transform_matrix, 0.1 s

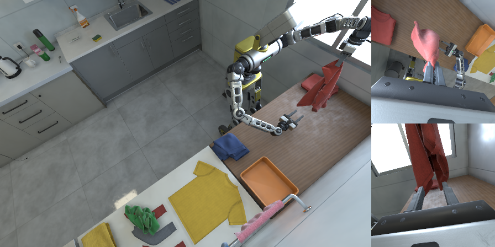R 486 -6 187, 0 100 8, 100 0 0, 45. L 466 130 547, 5 -17 -98, 23 -96 18, 3. Base. Camera 706 -923 1345, -49 18 -86, 55 82 -14
right matrix: 0.003 1.000 0.002 0.486 -0.078 -0.002 0.997 -0.006 0.997 -0.003 0.077 0.187; gripper: 0.045
left matrix: 0.971 0.235 0.048 0.466 0.239 -0.956 -0.171 0.130 0.005 0.177 -0.984 0.547; gripper: 0.003
base: 0.000 0.000 0.000

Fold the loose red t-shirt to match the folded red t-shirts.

right matrix: 0.004 1.000 -0.003 0.485 0.006 0.003 1.000 -0.016 1.000 -0.004 -0.006 0.185; gripper: 0.048
left matrix: 0.938 0.340 0.066 0.464 0.346 -0.924 -0.164 0.130 0.005 0.177 -0.984 0.562
